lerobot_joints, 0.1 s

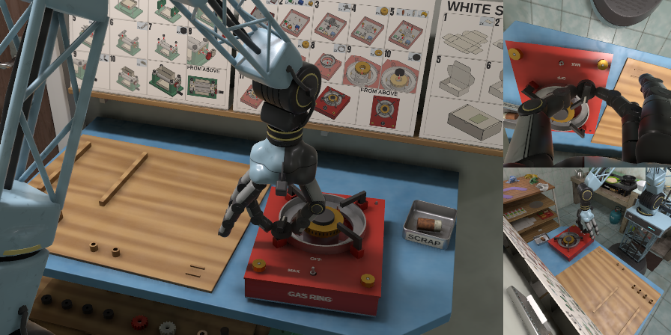R joints 9 23 -9 116 5 42 -125, 605 -158 146, 0 1 -100, -24 97 1, 31, tips 0 -30 175, 30 98 175, 0 24 177, -30 95 176. Torso joints 474. Camera -262 -446 857, 78 31 -55, 37 -93 0
{"j1.pos": 8.9, "j2.pos": 22.6, "j3.pos": -8.9, "j4.pos": 116.0, "j5.pos": 5.4, "j6.pos": 42.1, "j7.pos": -125.2, "grip.pos": 20, "thumb_x.pos": 0.0, "thumb_y.pos": -29.8, "thumb_z.pos": 175.3, "index_x.pos": 30.3, "index_y.pos": 98.1, "index_z.pos": 175.2, "middle_x.pos": 0.0, "middle_y.pos": 24.2, "middle_z.pos": 176.9, "ring_x.pos": -30.3, "ring_y.pos": 95.1, "ring_z.pos": 176.5, "t1.pos": 473.6}

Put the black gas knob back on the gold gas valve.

{"j1.pos": 13.6, "j2.pos": 22.6, "j3.pos": -8.7, "j4.pos": 115.9, "j5.pos": 5.2, "j6.pos": 42.2, "j7.pos": -131.2, "grip.pos": 11, "thumb_x.pos": 0.0, "thumb_y.pos": -14.7, "thumb_z.pos": 170.3, "index_x.pos": 30.3, "index_y.pos": 96.1, "index_z.pos": 176.2, "middle_x.pos": 0.0, "middle_y.pos": 4.6, "middle_z.pos": 170.0, "ring_x.pos": -30.3, "ring_y.pos": 95.5, "ring_z.pos": 176.2, "t1.pos": 473.6}
